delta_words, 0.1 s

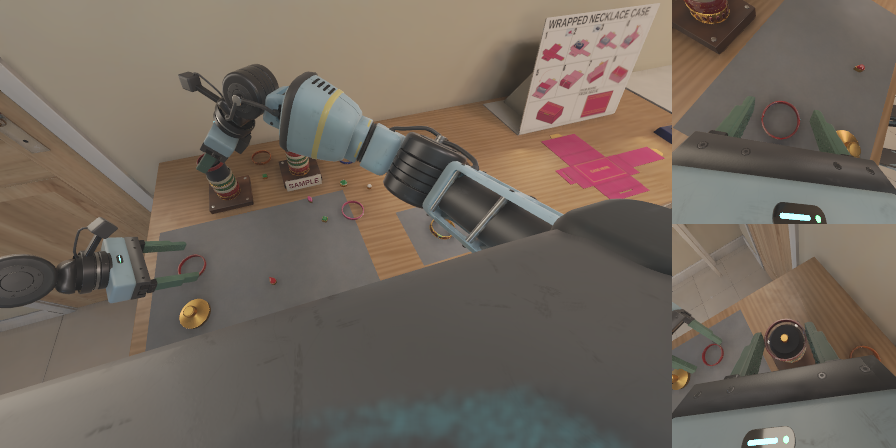R -287 350 394, -71 70 5, 6 -1 100, 57. L -326 454 186, 57 71 42, 59 -1 -80, 78. Base. Camera 1329, 0 85 53, 100 0 0

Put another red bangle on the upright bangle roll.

R down 23 tipaway 0 close 9 L left 1 down 11 near 2 close 3 B500500500
